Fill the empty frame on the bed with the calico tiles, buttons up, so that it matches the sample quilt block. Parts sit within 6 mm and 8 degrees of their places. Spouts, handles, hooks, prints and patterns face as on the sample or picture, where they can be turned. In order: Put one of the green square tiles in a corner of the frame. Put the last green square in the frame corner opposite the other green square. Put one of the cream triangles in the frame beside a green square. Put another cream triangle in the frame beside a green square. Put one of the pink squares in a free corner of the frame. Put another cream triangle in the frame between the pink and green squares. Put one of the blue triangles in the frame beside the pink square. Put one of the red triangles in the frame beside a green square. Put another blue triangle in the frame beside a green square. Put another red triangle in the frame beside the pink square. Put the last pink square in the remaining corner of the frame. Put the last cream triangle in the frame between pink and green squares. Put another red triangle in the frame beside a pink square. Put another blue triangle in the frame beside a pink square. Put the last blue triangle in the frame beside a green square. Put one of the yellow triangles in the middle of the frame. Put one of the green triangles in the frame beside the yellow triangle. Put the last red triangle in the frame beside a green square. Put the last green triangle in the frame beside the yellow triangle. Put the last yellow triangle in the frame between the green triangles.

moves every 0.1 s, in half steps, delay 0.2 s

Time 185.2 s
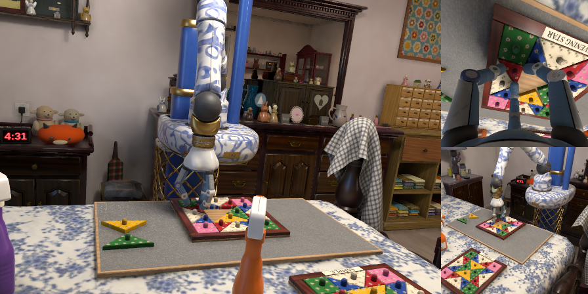C511 R494581488500600500599500513036t500474647i522513646m478513647e490447528

R470480452500508500500
R452492429500512500500
R439498410500516500500
R432500397500518500500
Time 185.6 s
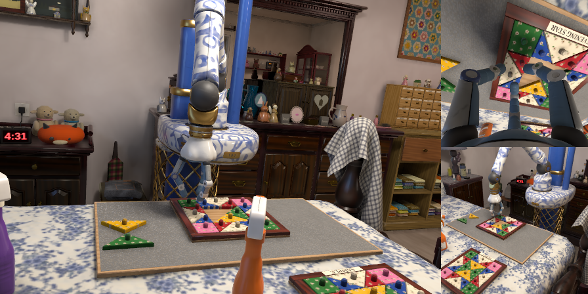C511 R491574483500600500599500510036t500474647i522513646m478513647e487445530

R430500393498518499500
R431500396497518500500
R431500396499518502500
R439502405499514502500
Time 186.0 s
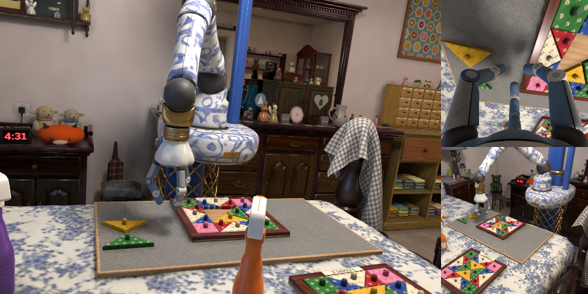C511 R477574462500600501600500498036t500474647i522513646m478513647e480456522

R447506420497512500500
R459512440497510500500
R474520460499508502500
R486520476
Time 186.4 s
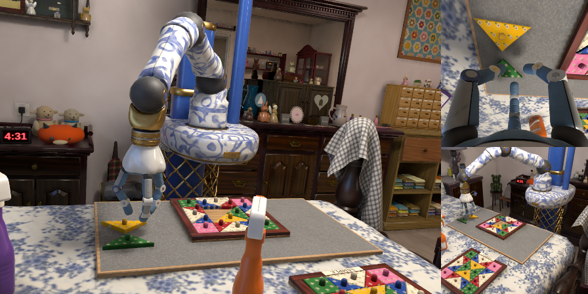C511 R464574443500600501599500487036t500474647i522513646m478513647e475473513

R495512491
R500506497
hold
hold
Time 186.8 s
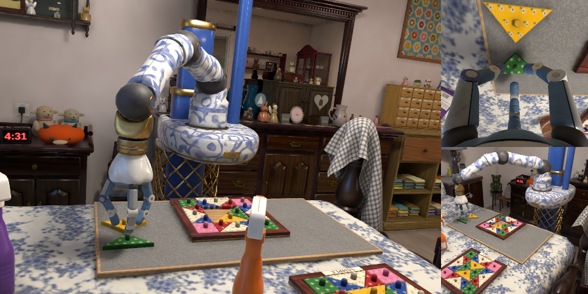C511 R460578437500600501599500484036t500474647i522513646m478513647e474484510

hold
R500500500
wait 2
R502502501t500501500m501500500
R502520504t500506500i495497500m505497500
R502536504t500512500i490494500m510494500
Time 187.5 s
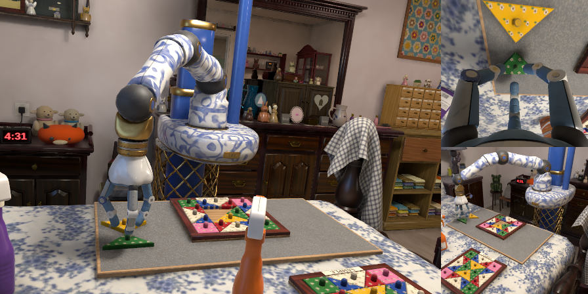C511 R460578437500600500599500484036t500474647i522513646m478513647e474484510

R502530501t500512500i490494500m511494500
R502514501t500503499i497498499m503498499
Rt500505498i494496497m507496497
Rt500502500i498499500m502499500
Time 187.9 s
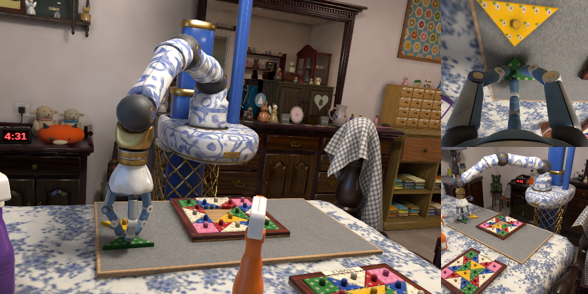C511 R461584437500600500599500484017t500484647i515509647m485508647e474486510

Rt500503501i498499501m503498501
R500498500i498499501
R500488500t500502499i497498499m503498498
R500478500t500505497i494496496m507496496
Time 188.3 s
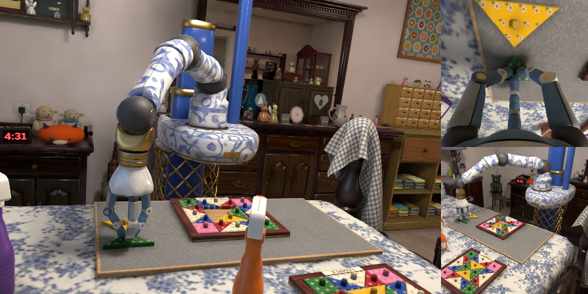C511 R461584437500600500599500484010t500488646i512507646m489506646e474486510

R505468504500502500500
R509464510500510500500t500506497i493496496m507496496
R524458525500524500500
R541460542498540499500
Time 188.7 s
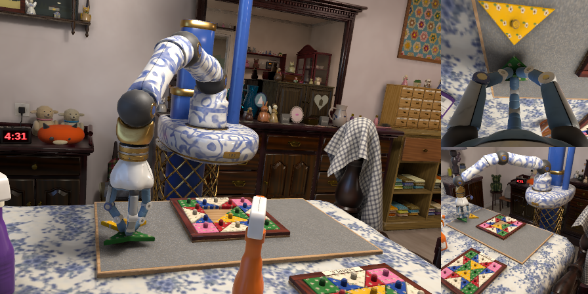C511 R461580438500600500599500483006t500489646i510506645m491505646e474483510

R558474559500556500500e546416526
R569490570501570498500e561424527
R577498577501576498500
R577500580501578498500
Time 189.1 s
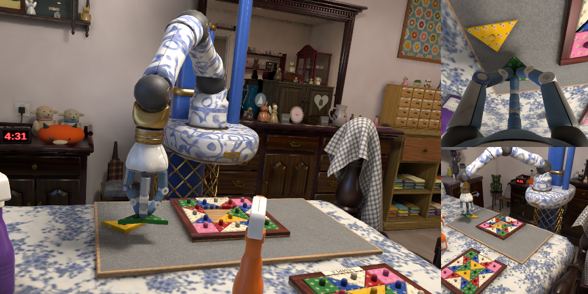C511 R469573445500600499591500458006t500489646i510506645m491505646e480468515

R577500577501576498500
R577500577501576498500
R577500577501576498500
R575500575501574498500
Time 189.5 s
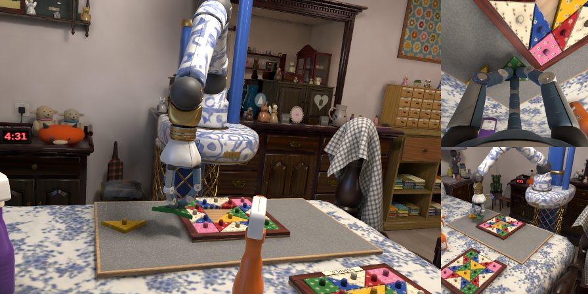C511 R485573462500600499554499416006t500489646i510506645m491505646e494455521

R566504565501566498500
R553510555501554498500
R536520538503538500500
R524526525502524501500
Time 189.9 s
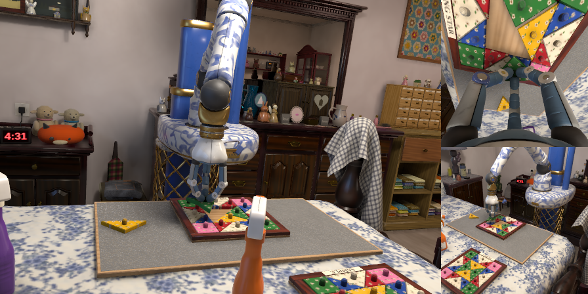C511 R500573477500600499504499400006t500489646i510506645m491505646e507447529

R513522513500512500500
R505510504
R500504500
hold
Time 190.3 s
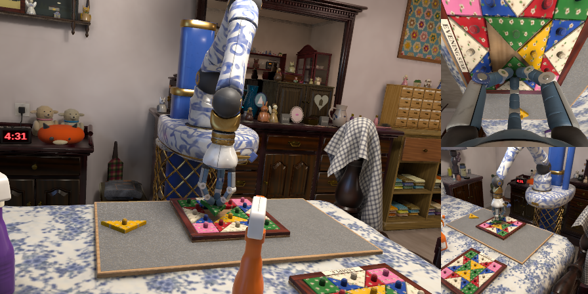C511 R506577483499600500484499401006t500489646i510506645m491505646e512448530

hold
hold
hold
hold
Rm506495496
